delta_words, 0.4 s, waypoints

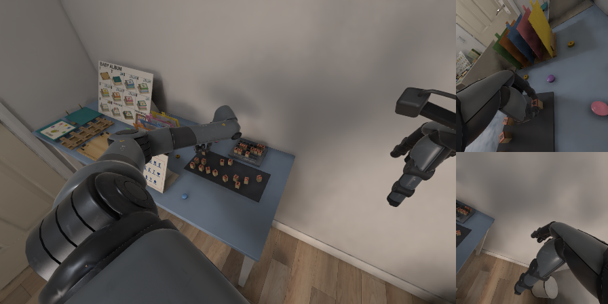R 294 239 181, 0 100 0, 65 0 76, 96, tips 17 -13 122, 29 106 123, 6 107 125, -18 107 121. L -115 586 582, 0 100 -1, 100 0 6, 2, tips 16 -33 123, 25 -59 124, 6 -44 73, -13 -40 65. Camera 621, 0 72 70, 100 0 0

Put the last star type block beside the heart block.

R right 0 L right 4 up 40 near 1 cw 3 close 2t504479492i498521491m500500496r500500496
